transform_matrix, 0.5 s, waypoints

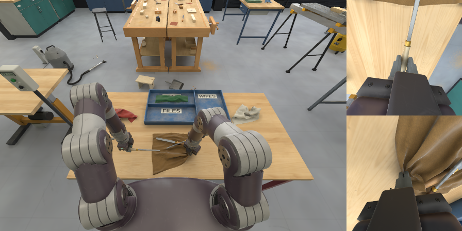R 378 -114 815, 1 0 -100, 63 78 0, 3. L 376 275 887, 0 0 -100, -100 5 0, 19. Base. Head 0 52. Camera 18 1 1683, 61 0 -79, 0 -100 0
right matrix: -0.777 0.629 0.007 0.378 0.629 0.777 0.000 -0.114 -0.006 0.004 -1.000 0.815; gripper: 0.003
left matrix: -0.053 -0.999 -0.002 0.376 -0.999 0.053 0.001 0.275 -0.001 0.002 -1.000 0.887; gripper: 0.019
base: 0.000 0.000 0.000
head: 0.000 0.909

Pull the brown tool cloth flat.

right matrix: -0.585 0.811 0.008 0.351 0.811 0.585 -0.003 -0.115 -0.007 0.005 -1.000 0.831; gripper: 0.006
left matrix: -0.051 -0.999 -0.003 0.376 -0.999 0.051 0.001 0.275 -0.001 0.003 -1.000 0.888; gripper: 0.012
